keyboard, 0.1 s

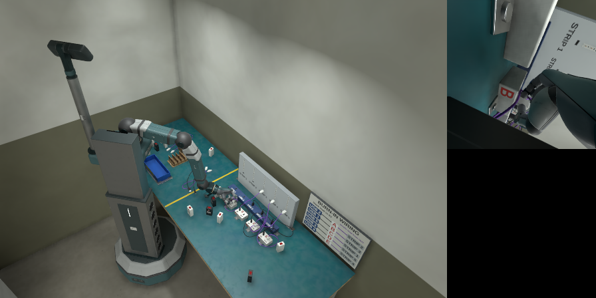R 87 1579 1323, 55 40 -73, 81 -4 59, 2, tips 13 35 106, 18 59 109, 6 45 62. Base. Camera 1617, 1 65 76, 100 -1 0

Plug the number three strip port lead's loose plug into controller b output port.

> f2 s1 x2
